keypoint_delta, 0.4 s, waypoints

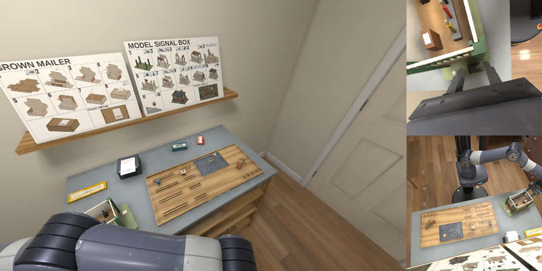R -503 692 160, 29 92 25, 66 0 -75, 48. Base. Camera 755, 0 62 79, 100 0 0

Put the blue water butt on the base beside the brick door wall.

R507419509 B500500500
